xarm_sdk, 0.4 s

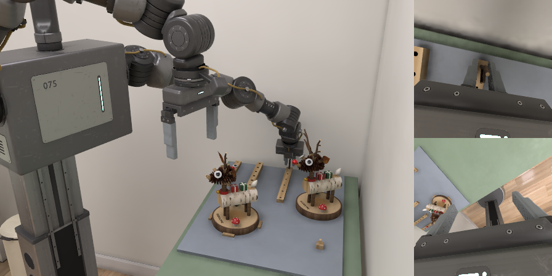R 527 4 1353, 0 0 -100, 0 -100 0, 110. L 313 868 907, -15 40 -91, 94 35 0, 20. Base. Camera 1010 -536 1662, -59 71 -38, 78 63 -2
right.set_servo_cartesian([527.5, 4.0, 1353.1, 180.0, 0.0, 0.0])
right.set_gripper_position(850)
left.set_servo_cartesian([312.7, 868.0, 907.2, -180.0, -25.1, 110.7])
left.set_gripper_position(157)
base.move(0.0, 0.0, 0.0)

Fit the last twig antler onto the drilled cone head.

right.set_servo_cartesian([527.4, 3.9, 1353.1, 180.0, 0.0, 0.0])
left.set_servo_cartesian([312.9, 867.2, 907.4, -180.0, -25.1, 110.7])
left.set_gripper_position(104)
